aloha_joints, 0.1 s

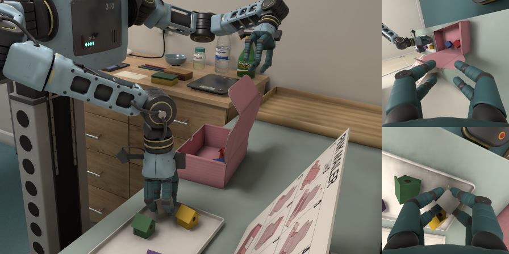R joints 93 51 -114 98 86 -63 -62, 495 -236 830, 8 3 -100, -36 93 0, 9, tips 19 -10 129, 19 16 129, -19 11 129, -19 -14 129. L joints 48 61 -30 92 116 -88 -69, 493 243 1051, 7 -76 -64, 11 65 -75, 33, tips 18 24 131, 19 -25 131, -19 -24 131, -19 24 131. Torso joints 681. Base. Camera 874 -834 1313, -44 81 -39, 87 49 5
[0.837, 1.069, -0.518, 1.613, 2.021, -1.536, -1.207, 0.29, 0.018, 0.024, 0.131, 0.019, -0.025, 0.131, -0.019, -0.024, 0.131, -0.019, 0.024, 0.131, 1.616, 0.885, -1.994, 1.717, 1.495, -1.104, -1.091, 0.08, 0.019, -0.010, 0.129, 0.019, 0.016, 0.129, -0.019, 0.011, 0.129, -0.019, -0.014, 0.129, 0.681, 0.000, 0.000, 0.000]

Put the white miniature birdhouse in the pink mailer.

[0.838, 1.069, -0.519, 1.613, 2.020, -1.536, -1.207, 0.29, 0.018, 0.024, 0.131, 0.019, -0.025, 0.131, -0.019, -0.024, 0.131, -0.019, 0.024, 0.131, 1.615, 0.884, -1.994, 1.715, 1.496, -1.102, -1.092, 0.00, 0.019, -0.002, 0.125, 0.019, 0.003, 0.125, -0.019, -0.005, 0.122, -0.019, -0.002, 0.125, 0.681, 0.000, 0.000, 0.000]
